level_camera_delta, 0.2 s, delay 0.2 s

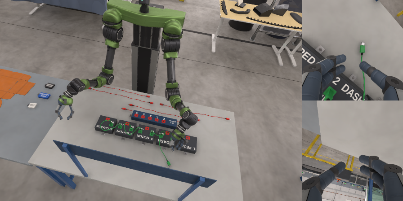R -499 1039 657, -4 72 -69, 93 28 23, 27, tips 0 -23 146, 12 21 147, -12 21 146. L 251 1086 484, 0 93 -38, -89 -17 -42, 27, tips 0 22 145, 12 -21 147, -12 -21 147. Base. Camera 1203, 6 78 63, 100 -8 0

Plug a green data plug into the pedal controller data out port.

R500500500500500500501t500500500i500500500m500500500 L480510472474516466499t500500500i500500500m500500500 B500500500
